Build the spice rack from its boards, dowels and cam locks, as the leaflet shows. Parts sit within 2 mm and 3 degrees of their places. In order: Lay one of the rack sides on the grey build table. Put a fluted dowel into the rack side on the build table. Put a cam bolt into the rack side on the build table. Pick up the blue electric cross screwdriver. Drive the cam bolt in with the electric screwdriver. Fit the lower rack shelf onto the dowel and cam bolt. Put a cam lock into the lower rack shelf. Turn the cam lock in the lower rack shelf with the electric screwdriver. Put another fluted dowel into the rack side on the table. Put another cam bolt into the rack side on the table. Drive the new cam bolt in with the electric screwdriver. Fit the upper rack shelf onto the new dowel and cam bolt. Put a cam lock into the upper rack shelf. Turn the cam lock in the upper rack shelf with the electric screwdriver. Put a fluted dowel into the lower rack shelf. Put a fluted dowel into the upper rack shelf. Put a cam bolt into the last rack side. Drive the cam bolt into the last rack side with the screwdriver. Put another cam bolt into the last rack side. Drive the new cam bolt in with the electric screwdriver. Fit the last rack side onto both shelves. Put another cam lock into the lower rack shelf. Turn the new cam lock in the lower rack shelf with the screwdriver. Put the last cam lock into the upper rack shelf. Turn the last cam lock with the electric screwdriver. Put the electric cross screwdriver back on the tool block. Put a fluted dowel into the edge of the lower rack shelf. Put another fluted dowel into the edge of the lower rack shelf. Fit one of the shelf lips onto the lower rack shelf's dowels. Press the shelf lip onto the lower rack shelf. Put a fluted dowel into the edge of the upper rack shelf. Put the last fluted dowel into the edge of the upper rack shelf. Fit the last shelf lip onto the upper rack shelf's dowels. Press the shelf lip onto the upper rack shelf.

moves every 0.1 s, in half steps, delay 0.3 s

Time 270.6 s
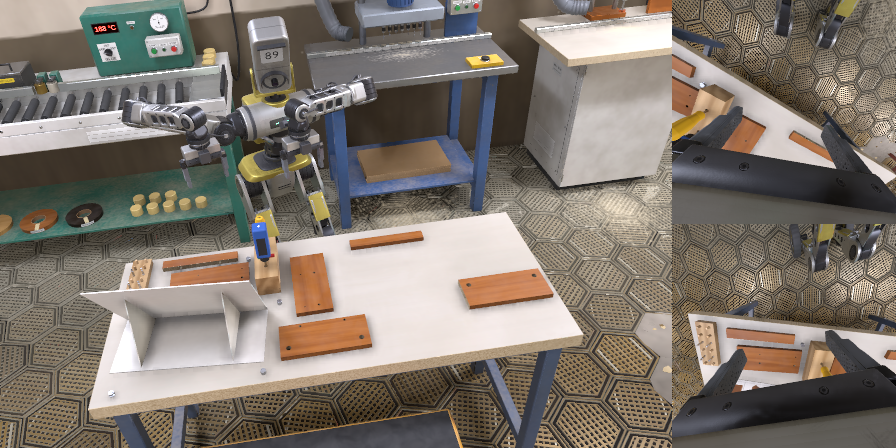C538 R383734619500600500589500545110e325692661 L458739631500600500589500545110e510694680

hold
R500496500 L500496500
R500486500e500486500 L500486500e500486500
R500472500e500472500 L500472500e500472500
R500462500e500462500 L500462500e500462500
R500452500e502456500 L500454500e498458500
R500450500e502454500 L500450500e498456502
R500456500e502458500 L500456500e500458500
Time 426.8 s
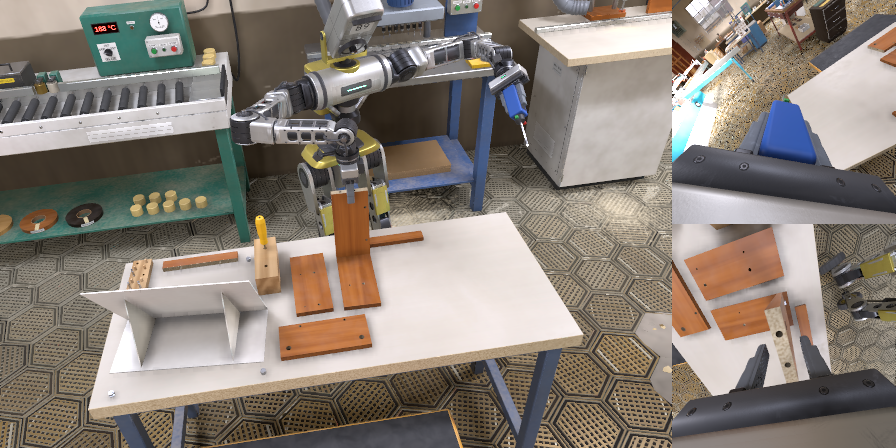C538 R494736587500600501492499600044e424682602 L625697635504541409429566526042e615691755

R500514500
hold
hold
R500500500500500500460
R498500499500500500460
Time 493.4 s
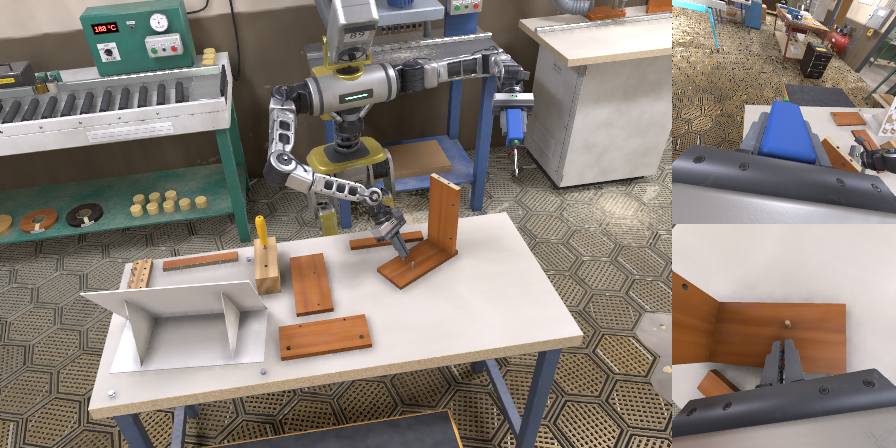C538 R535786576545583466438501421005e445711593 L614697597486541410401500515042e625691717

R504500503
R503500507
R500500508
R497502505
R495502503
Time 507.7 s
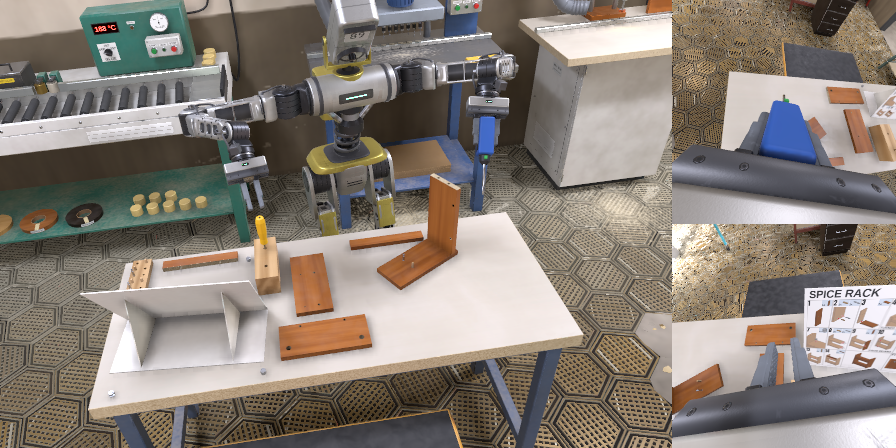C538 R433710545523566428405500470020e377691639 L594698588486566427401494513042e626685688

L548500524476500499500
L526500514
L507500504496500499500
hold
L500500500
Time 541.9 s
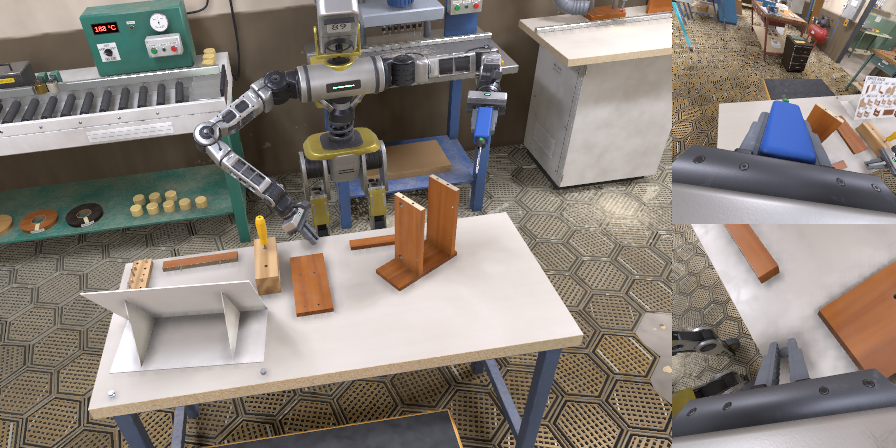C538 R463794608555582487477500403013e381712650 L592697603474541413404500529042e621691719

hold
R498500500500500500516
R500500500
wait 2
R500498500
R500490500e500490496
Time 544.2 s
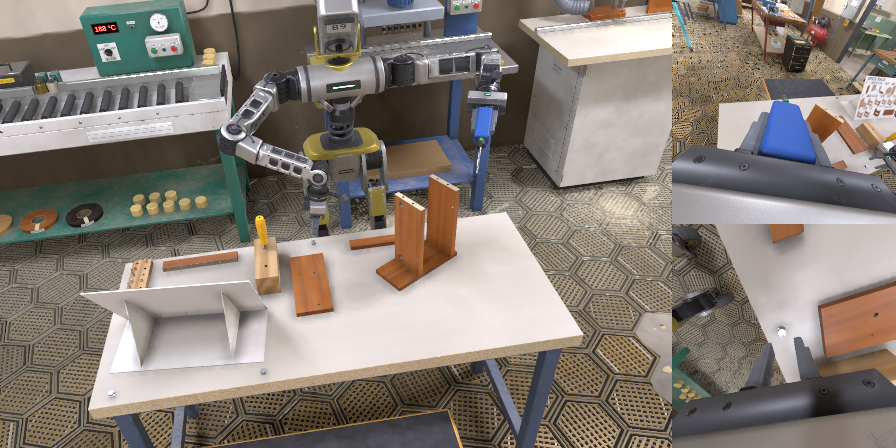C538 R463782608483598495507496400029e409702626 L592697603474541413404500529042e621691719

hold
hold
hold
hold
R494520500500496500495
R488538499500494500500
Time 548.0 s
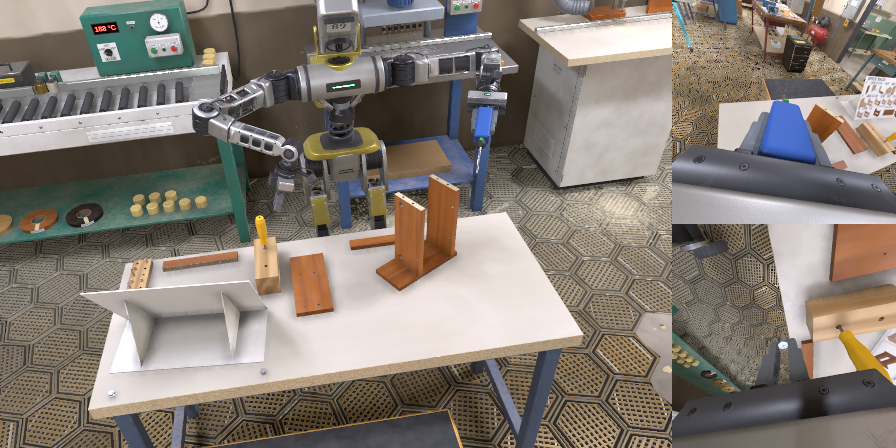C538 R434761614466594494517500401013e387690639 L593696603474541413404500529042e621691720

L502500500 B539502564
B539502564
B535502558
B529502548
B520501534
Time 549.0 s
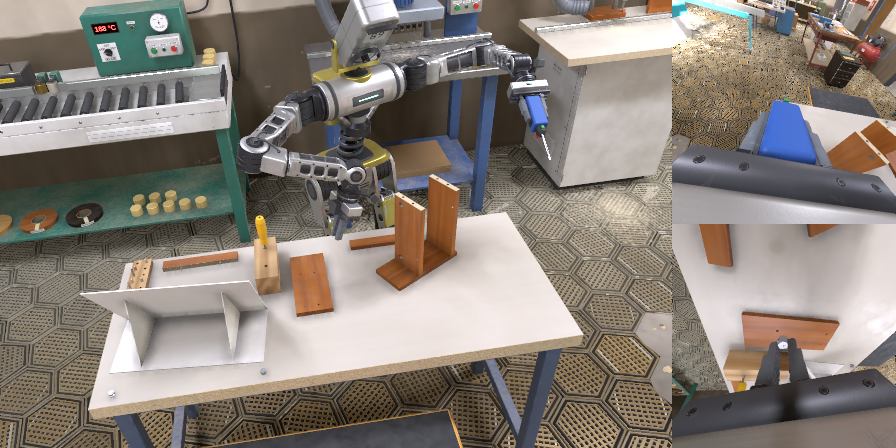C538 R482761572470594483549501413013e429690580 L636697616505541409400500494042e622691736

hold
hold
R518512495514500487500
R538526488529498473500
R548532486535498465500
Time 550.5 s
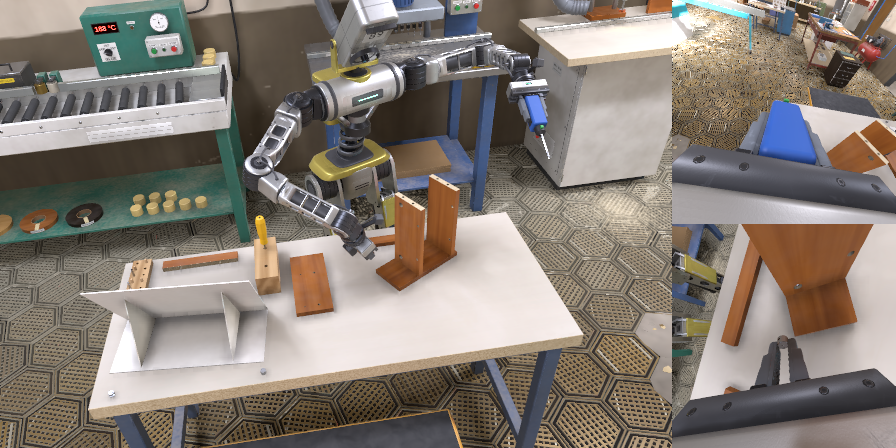C538 R507777568531587538558514420013e431705581 L635697616505541409400500494042e622691735

R538526503521504452500
R533526504518506453500
R529524504516504457500
R518514503511502474500
hold
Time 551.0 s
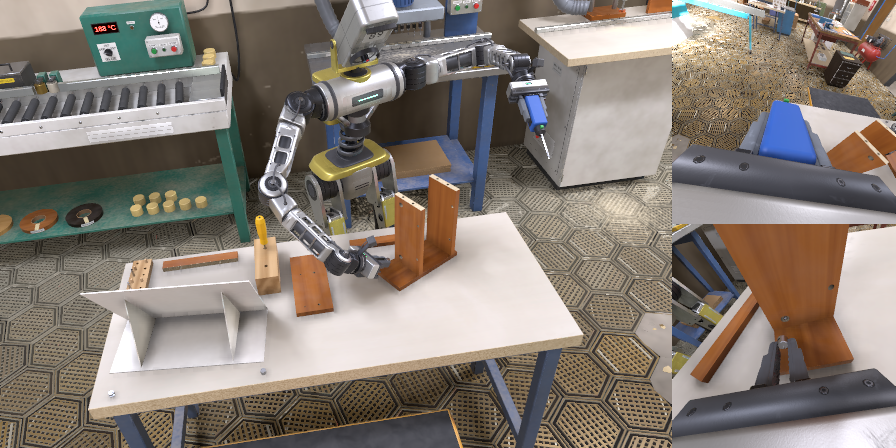C538 R520785567568550555561504421012e439723584 L635697616505541409400500494042e622691735

hold
hold
R500500500500500500500
hold
hold
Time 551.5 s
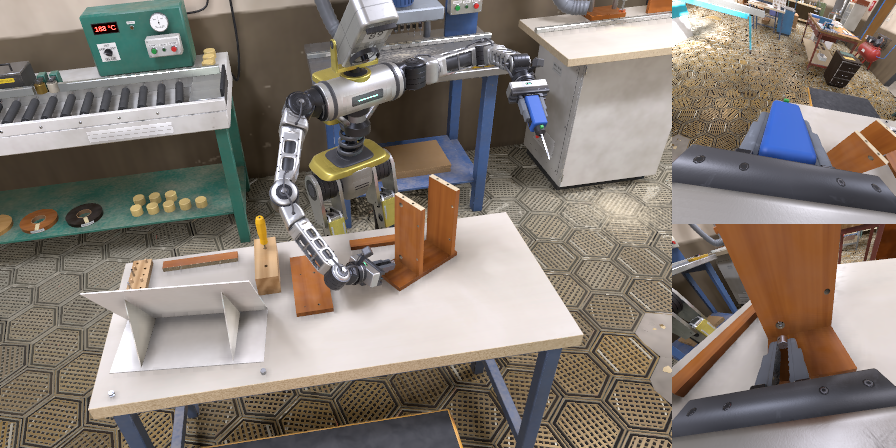C538 R523788568575534556560500420012e446732587 L635697616505541409400500494042e622691735

hold
hold
R497500501
R497500503
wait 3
R510500511
R524498521
R524498521
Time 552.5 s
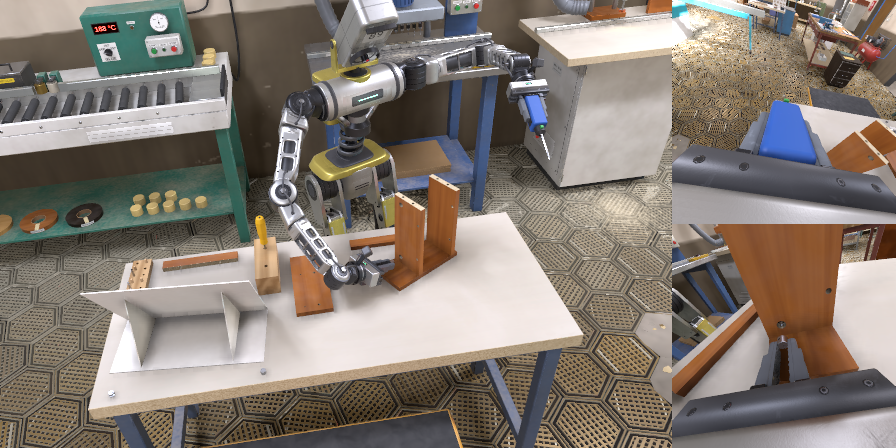C538 R523788568575534556560500420012e445732587 L635697616505541409400500494042e622691735

R517498516497500501500e497494497
R511500509e500494496
R508500506500500500500
R507500505
R505500504
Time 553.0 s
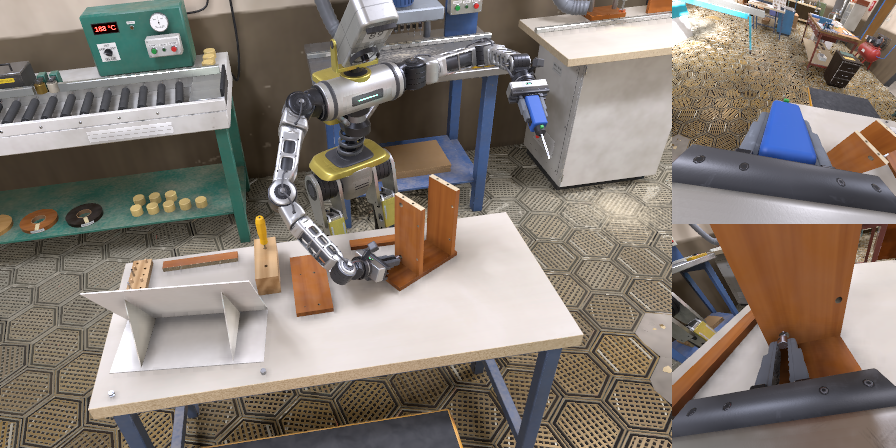C538 R528788573575535556560500420012e444731587 L635697616505541409400500494042e622691735

R503502503
R503502503
R505502504
R506500507
R508500508
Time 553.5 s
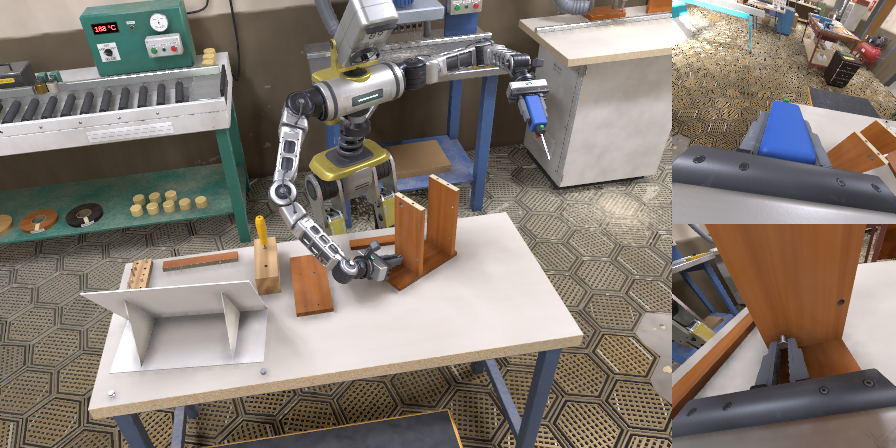C538 R529788573575535556560500420012e445731587 L635697616505541409400500494042e622691735

R508500508
R507500505
hold
hold
R491500492
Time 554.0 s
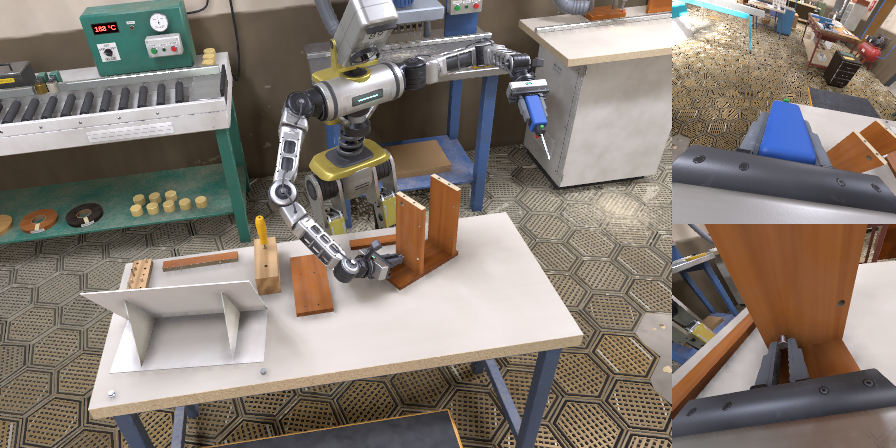C538 R530788574575535556560500420012e445732587 L635697616505541409400500494042e622691735

R475500483
R467498475500502500500
R470498478
R481500488
R493500495
hold
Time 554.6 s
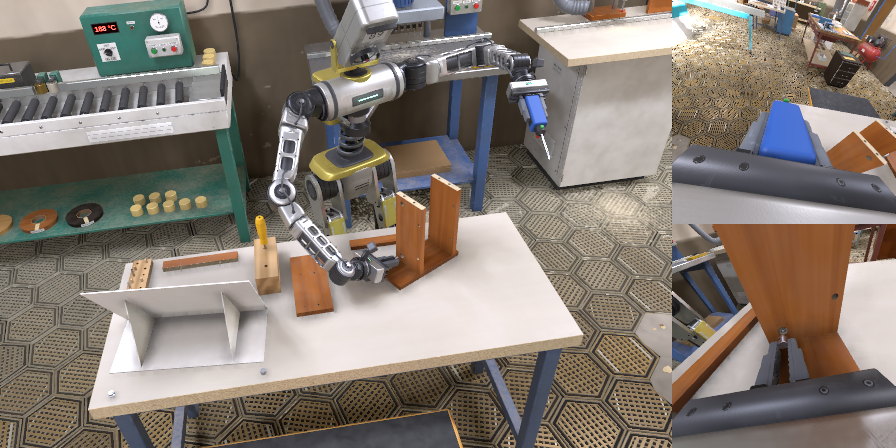C538 R526788571575535556559500420012e444731587 L635697616505541409400500494042e622691735

hold
hold
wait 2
R515498511500502500500
R526498520
R524498519
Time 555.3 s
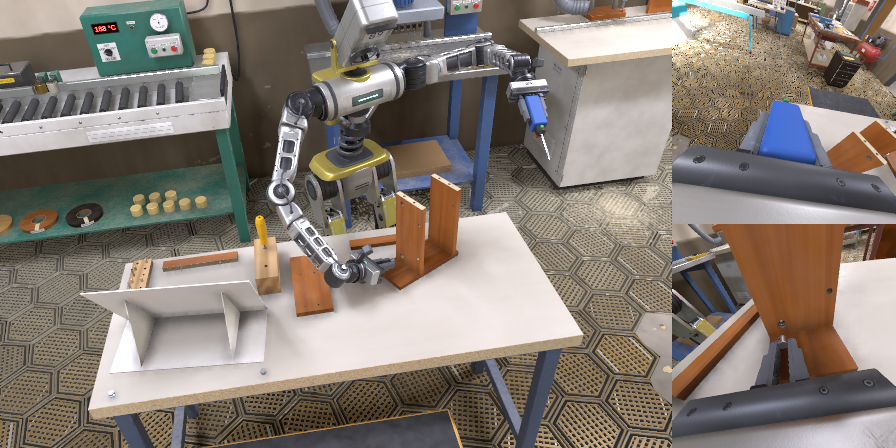C538 R523788569575535555559500419012e443731587 L635697616505541409400500494042e622691735

R518500514
R513500510
R508500506
R505500504
R505502504
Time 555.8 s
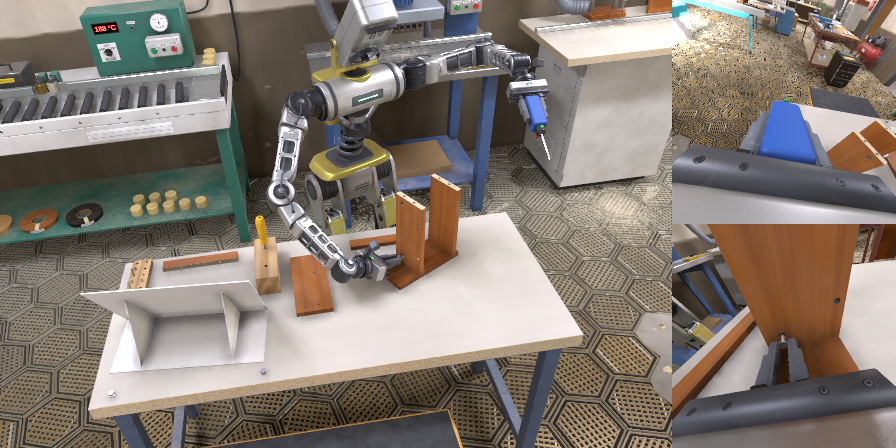C538 R529787573576535555559500419012e443731588 L635697616505541409400500494042e622691735

R504504502
R504504502
R503500503
R505498504
R506500507
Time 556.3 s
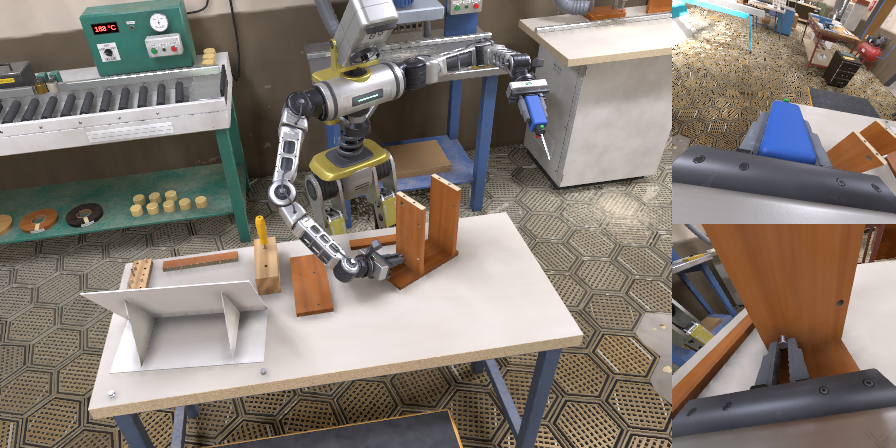C538 R530788574576535555559500419012e444732588 L635697616505541409400500494042e622691735

R507498505
R503498503
hold
hold
R502498501498500499512
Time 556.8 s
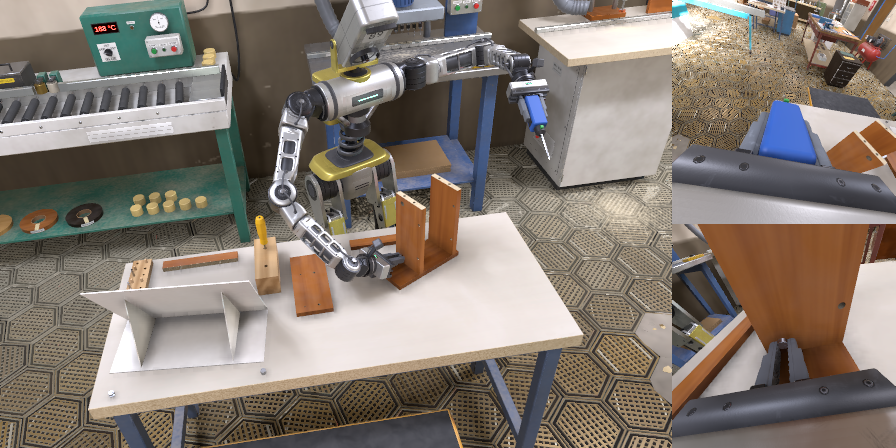C538 R531788575576535555559500419012e444732588 L635697616505541409400500494042e622691735

hold
R502500501
hold
R493496497
R476488485
R458474471
R450452465502500501500
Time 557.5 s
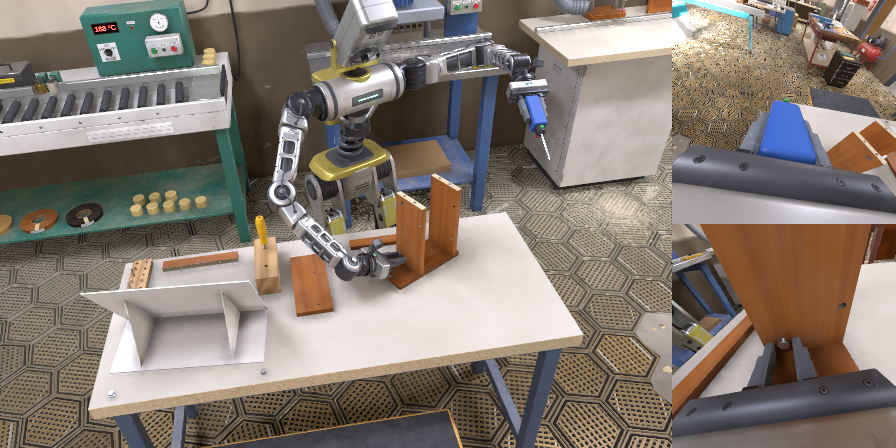C538 R532788575576535554558499419024e444732588 L635697616505541409400500494042e622691735

R460430472e460456487
R479416484
R492420494
R498434499
R500456500
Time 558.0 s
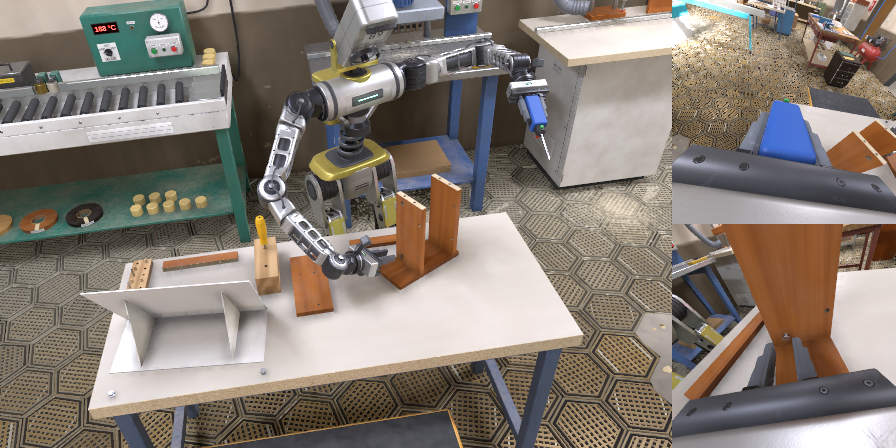C538 R523780569576535555558500419024e436725586 L635697616505541409400500495042e622691735

R500482500
hold
hold
hold
B500500499
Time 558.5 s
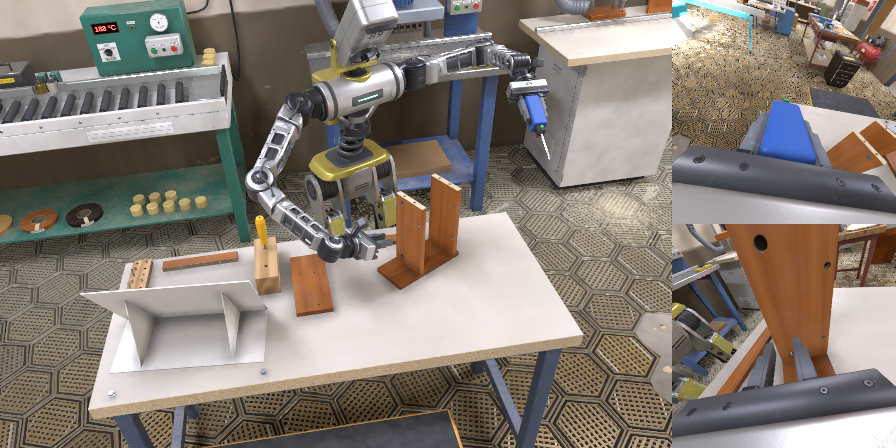C538 R521762568576535555558500419024e430718585 L635697616505541409400500494042e622691735

B503500490
B509500473
R496500498 L498500495 B516499456
B521499445
B523499440
R500500500 B522499442
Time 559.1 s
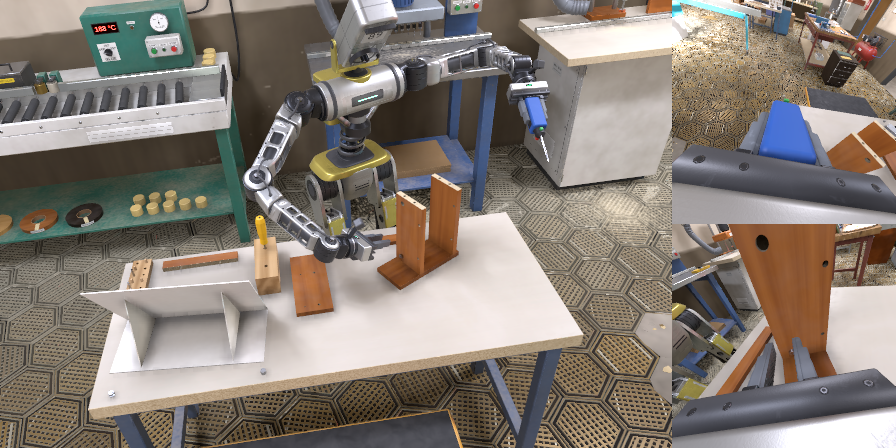C538 R519762567577535553557500418024e427718586 L634696613503541409400500497042e624691729

B518499450
B513499463
B507500481
R502498502 L501496506
R504498502 L503498506
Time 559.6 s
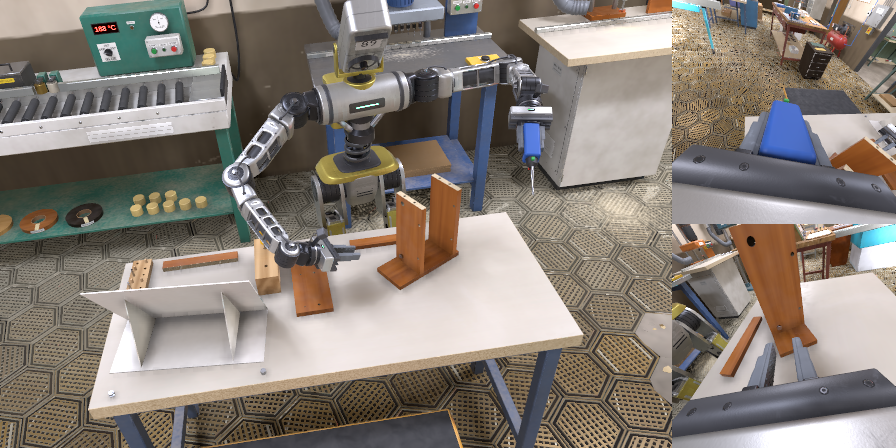C538 R495763554587535534536500407024e412718593 L617697572482541411402500520042e635691691

hold
hold
hold
R500500500
hold
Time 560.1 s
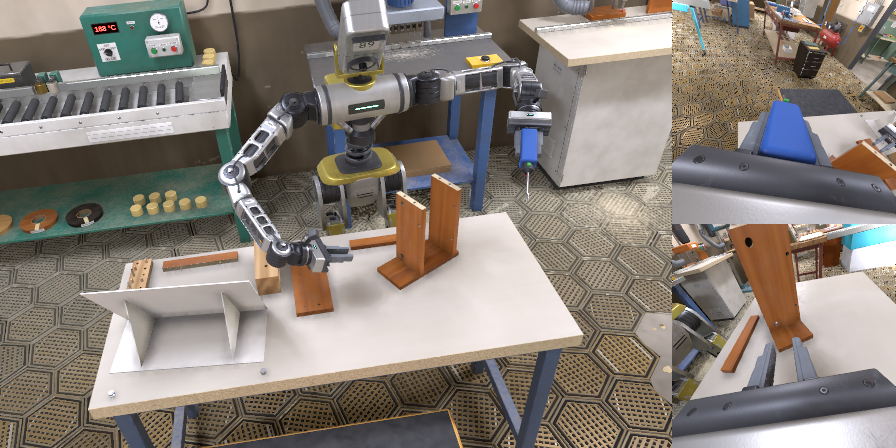C538 R492762553588535531533500406024e410718595 L615697567479541411403500523042e636691685

hold
R508480503503502508520
R517458506508506517500
R525438507511510528500
R533428510514512534500
R537426511516516536500
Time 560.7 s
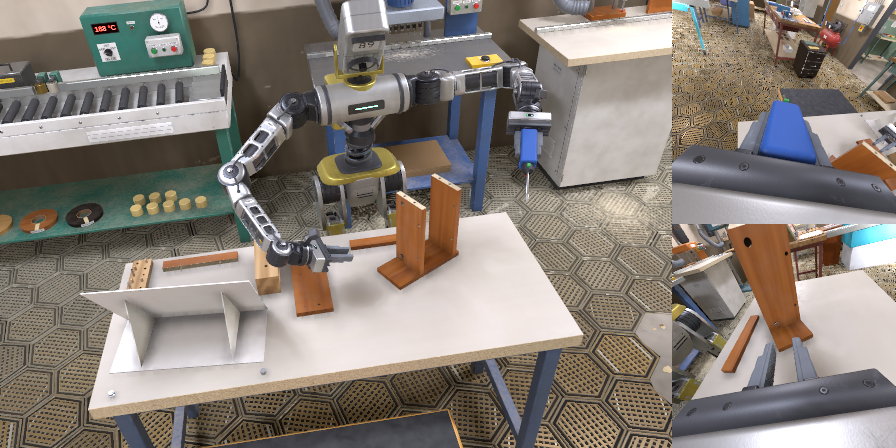C538 R492762553588536531533501406024e409717595 L615697567479541411403500523042e636691685

R539432513513518538500
R539438513513520538500
R541442513513524538500
R544444516513526538500e538430470 Le498500500
R546448518511528540500
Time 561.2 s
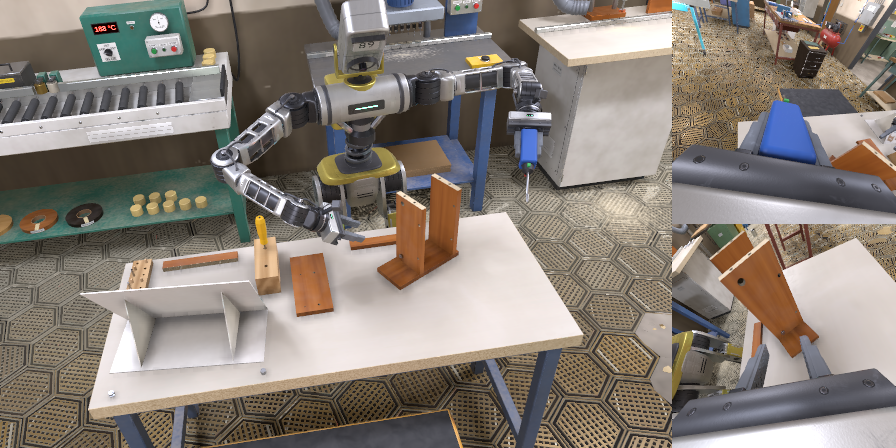C538 R501744555578557527519520404044e408702591 L615697567479541411403500523042e636691685

R546456518509530541500
R546462518509532539500
R548468518507536539500
R548474520505536539500
R550480522501536538500
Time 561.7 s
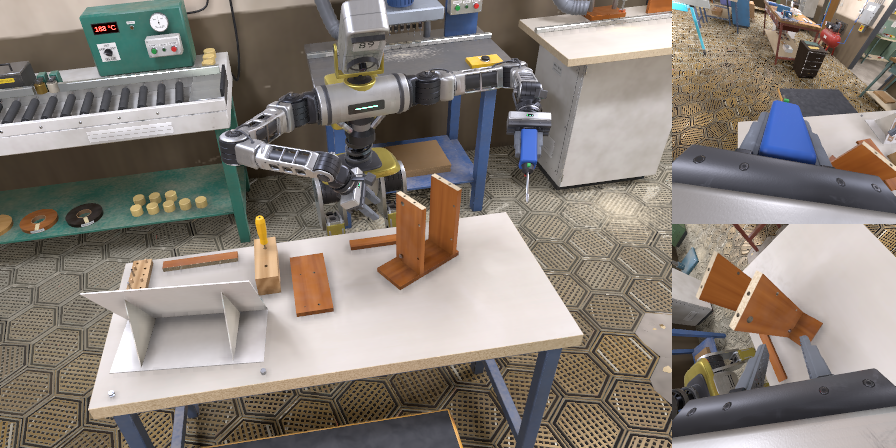C538 R513729560557580518486532406044e420683583 L615697567479541411403500523042e636691685

R550488522500538536500
R547496524500540536500
R545504524498538534500
R543510524496534530500
R536512521495530526500
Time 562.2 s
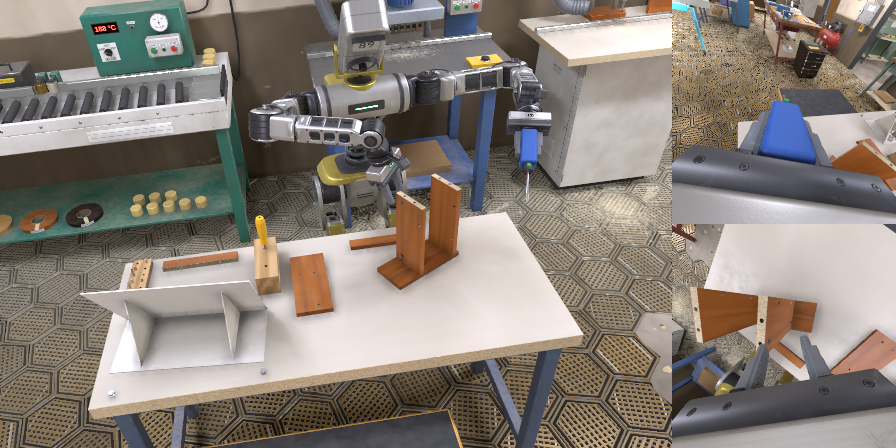C538 R528721566525597507441520422044e444666580 L615697567479541411403500523042e636691685

R521508513496518516500
hold
hold
hold
hold
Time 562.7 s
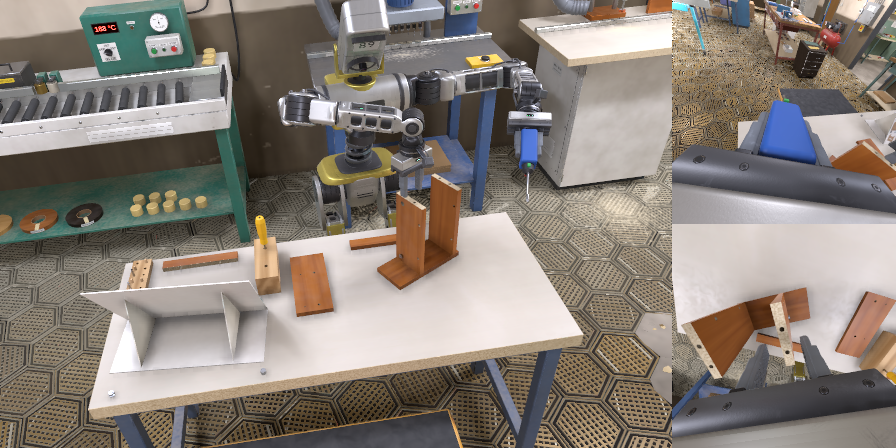C538 R538723571500600500419500442044e467660583 L615697567479541411403500523042e636691685

hold
hold
R500526500
R500552500
R500574500
R500584500e511530489
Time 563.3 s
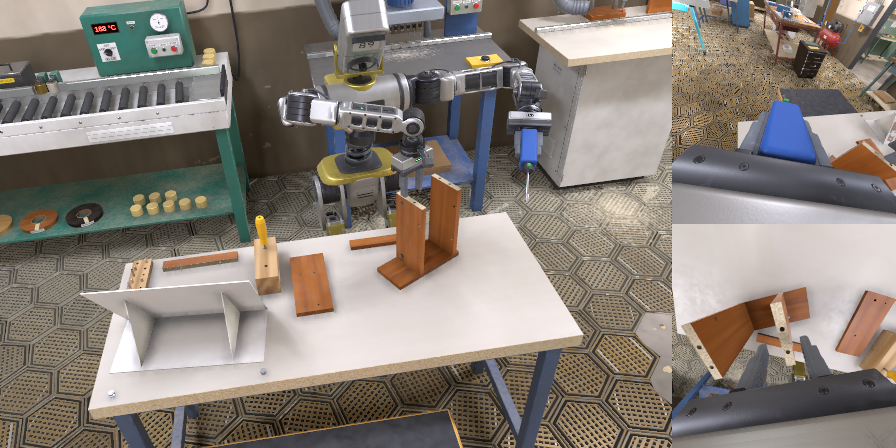C538 R538723571500600500419500442044e467660583 L615697567479541411403500523042e636691685

R500578500
R500562500
R500544500
R500530500
R500514500
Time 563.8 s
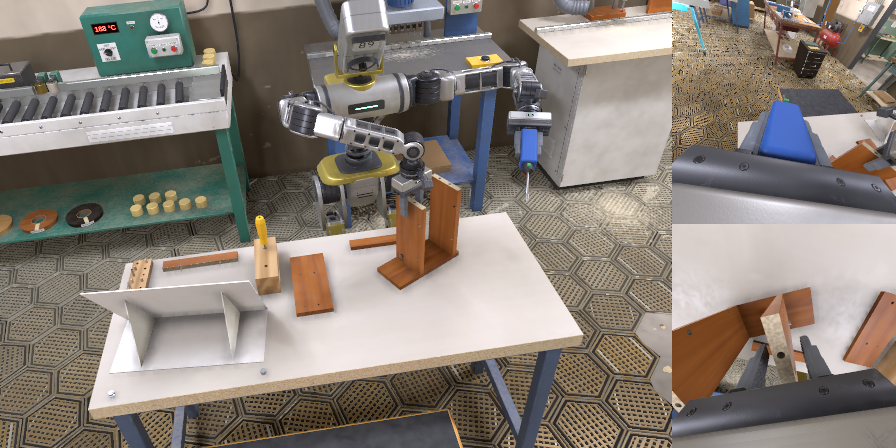C538 R538741571500600500419500442044e469667580 L615697567479541411403500523042e636691685

R500504502
hold
hold
hold
hold
